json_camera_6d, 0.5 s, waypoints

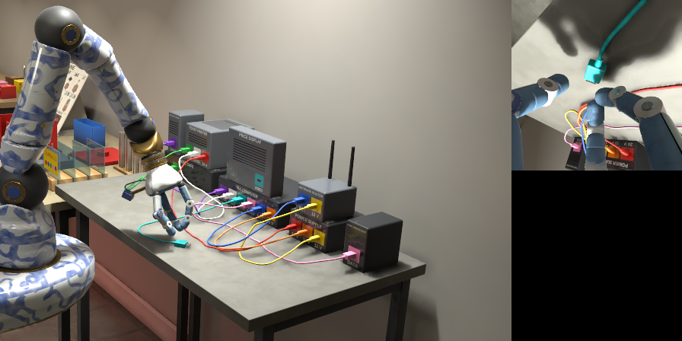R -179 130 1671, 38 92 3, 47 -22 85, 19, tips 0 -39 147, 7 3 146, -6 2 144. Base. Camera 653, 6 -96 -28
{"arm": {"position": [-0.179, 0.130, 1.671], "rotation": [-0.793, 0.313, 0.523, 0.474, -0.222, 0.852], "gripper": 0.019, "thumb": [0.000, -0.039, 0.147], "index": [0.007, 0.003, 0.146], "middle": [-0.006, 0.002, 0.144]}, "base": [0.000, 0.000, 0.000]}

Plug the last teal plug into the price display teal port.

{"arm": {"position": [-0.181, 0.144, 1.672], "rotation": [-0.784, 0.310, 0.538, 0.492, -0.219, 0.843], "gripper": 0.015, "thumb": [0.000, -0.039, 0.147], "index": [0.004, 0.002, 0.144], "middle": [-0.004, 0.002, 0.144]}, "base": [0.000, 0.000, 0.000]}
